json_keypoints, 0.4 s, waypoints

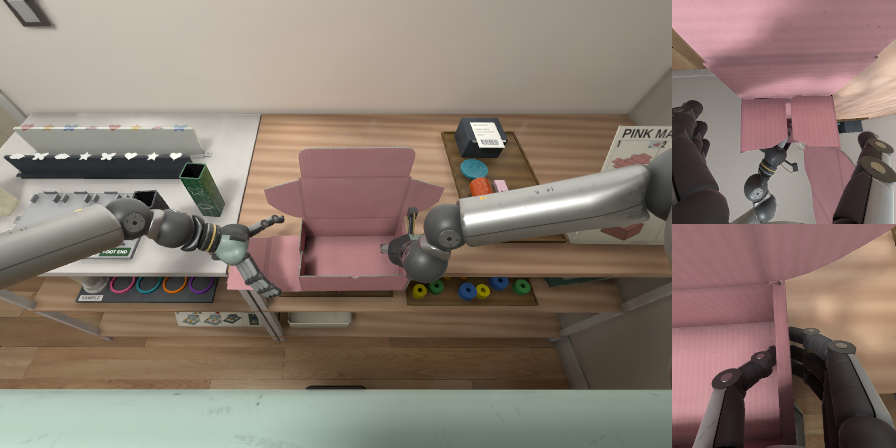R 506 -161 896, 59 -3 -81, 1 -100 4, 4, tips 0 -12 144, 23 11 146, 0 10 145, -23 10 145. L 467 137 924, 7 -79 -60, 99 -2 14, 126, tips 0 93 133, 23 -91 136, 0 -91 136, -23 -92 135. Base. Head 0 56. Camera 125 1 1564, 56 0 -83, 0 -100 0
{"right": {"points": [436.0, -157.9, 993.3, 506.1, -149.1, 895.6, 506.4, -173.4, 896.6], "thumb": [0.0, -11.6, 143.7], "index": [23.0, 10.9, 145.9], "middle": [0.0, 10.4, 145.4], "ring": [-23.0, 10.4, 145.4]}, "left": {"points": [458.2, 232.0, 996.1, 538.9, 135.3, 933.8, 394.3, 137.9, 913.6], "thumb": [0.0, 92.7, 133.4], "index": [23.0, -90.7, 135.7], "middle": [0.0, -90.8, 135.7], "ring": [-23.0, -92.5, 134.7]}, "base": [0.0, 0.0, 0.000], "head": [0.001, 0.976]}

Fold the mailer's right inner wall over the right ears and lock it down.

{"right": {"points": [426.7, -156.1, 972.6, 504.0, -150.4, 880.4, 504.2, -170.4, 881.6], "thumb": [0.0, -8.6, 142.1], "index": [23.0, 8.7, 145.4], "middle": [0.0, 8.2, 145.1], "ring": [-23.0, 8.4, 145.1]}, "left": {"points": [411.8, 254.7, 1022.2, 514.1, 180.4, 960.9, 377.9, 180.3, 908.0], "thumb": [0.0, 102.3, 124.5], "index": [23.0, -101.8, 128.9], "middle": [0.0, -101.8, 128.6], "ring": [-23.0, -102.0, 128.6]}}
